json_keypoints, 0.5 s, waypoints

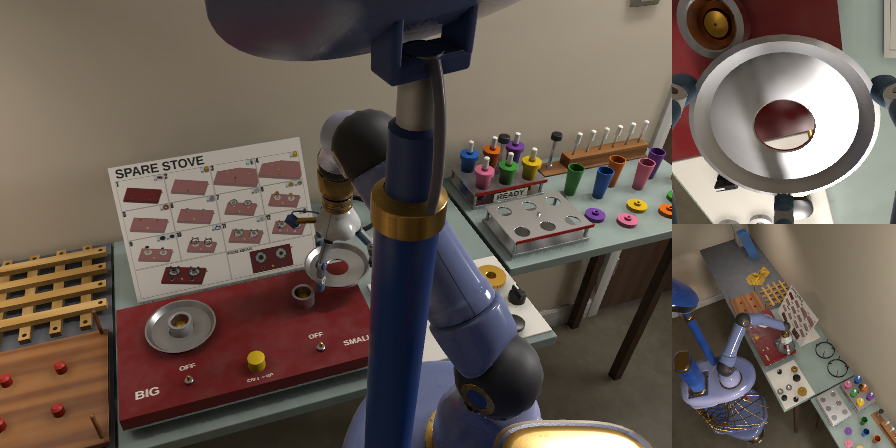R 488 217 116, 0 0 -100, 89 -45 0, 131, tips 0 -75 147, 63 37 147, -62 36 147. Base. Camera -416 198 948, 78 2 -63, 2 -100 -1
{"arm": {"points": [487.9, 216.6, 235.7, 420.8, 251.1, 115.8, 555.2, 182.8, 115.7], "thumb": [0.0, -75.1, 147.3], "index": [63.4, 36.7, 147.0], "middle": [-62.1, 35.7, 147.2]}, "base": [0.0, 0.0, 0.000]}

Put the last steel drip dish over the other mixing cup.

{"arm": {"points": [433.8, 286.4, 232.9, 372.5, 317.5, 113.4, 493.6, 256.2, 112.4], "thumb": [0.0, -63.6, 149.7], "index": [47.6, 27.2, 149.7], "middle": [-46.8, 27.5, 149.8]}}
